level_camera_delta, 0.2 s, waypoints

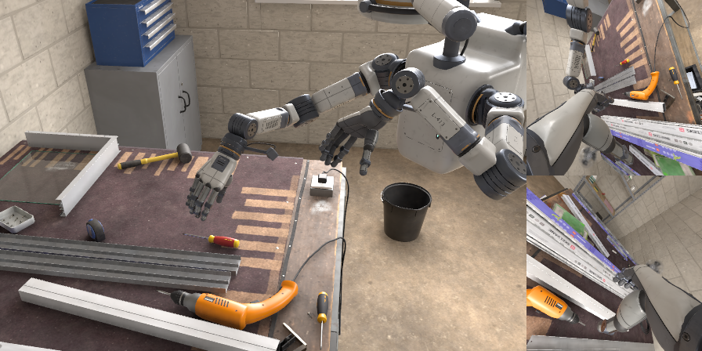R -148 753 1086, -30 95 -1, -38 -13 -92, 82, tips 15 -2 124, 21 95 125, 4 95 125, -12 96 122, -28 97 106. L 176 581 989, -39 78 -48, 45 -29 -84, 96, tips 15 12 123, 21 -106 124, 4 -106 125, -13 -107 122, -28 -104 102. Camera 1122, -1 52 85, 100 2 0

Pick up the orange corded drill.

R500500500500500500501t500500500m500501500r500500500l500500500 L501498499499502500500
